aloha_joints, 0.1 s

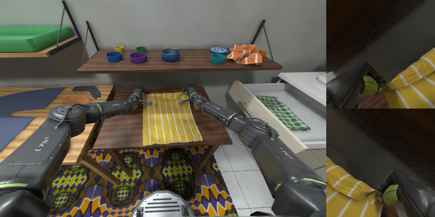R joints 62 27 -75 57 -28 -21 100, 766 -185 846, 68 9 -73, 72 11 69, 0, tips 14 36 125, 22 49 125, 4 51 126, -13 48 122, -27 49 110. L joints 78 19 -112 55 -22 -33 127, 766 117 843, 67 -10 -73, -73 10 -68, 0, tips 13 -39 125, 22 -49 125, 4 -50 125, -13 -47 122, -27 -49 109. Torso joints 364. Base. Head -2 45. Camera 106 -3 1335, 70 -2 -71, -3 -100 0
[1.362, 0.325, -1.957, 0.958, -0.381, -0.568, 2.221, 0.00, 0.013, -0.039, 0.125, 0.022, -0.049, 0.125, 0.004, -0.050, 0.125, -0.013, -0.047, 0.122, -0.027, -0.049, 0.109, 1.079, 0.479, -1.315, 0.995, -0.495, -0.363, 1.749, 0.00, 0.014, 0.036, 0.125, 0.022, 0.049, 0.125, 0.004, 0.051, 0.126, -0.013, 0.048, 0.122, -0.027, 0.049, 0.110, 0.364, 0.000, 0.000, 0.000, -0.034, 0.785]

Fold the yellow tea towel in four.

[1.352, 0.308, -1.946, 0.915, -0.406, -0.550, 2.237, 0.00, 0.020, -0.075, 0.107, 0.019, -0.031, 0.116, 0.005, -0.042, 0.120, -0.013, -0.047, 0.122, -0.028, -0.050, 0.109, 1.070, 0.464, -1.289, 0.971, -0.527, -0.356, 1.767, 0.00, 0.020, 0.071, 0.108, 0.018, 0.030, 0.116, 0.005, 0.040, 0.120, -0.012, 0.047, 0.122, -0.028, 0.049, 0.109, 0.364, 0.000, 0.000, 0.000, -0.034, 0.786]
